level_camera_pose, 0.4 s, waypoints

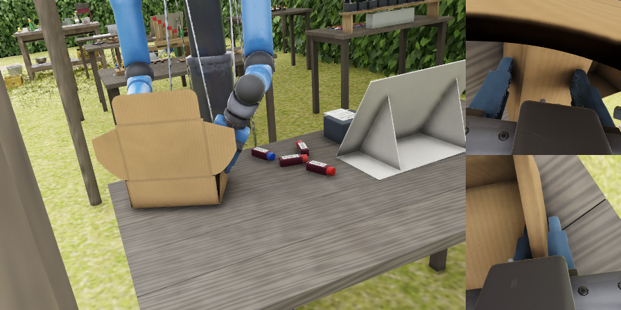R -320 510 1030, -4 91 -41, -100 0 10, 13. L -95 444 1018, -50 87 6, -86 -50 9, 67. Base. Camera 536, -4 39 92, 99 11 0
R420628507496591459400500510013 L476611504450587506414450509067 B500500500

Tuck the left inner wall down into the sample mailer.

R420628507496591458401500510004 L472619504492600501401492511054
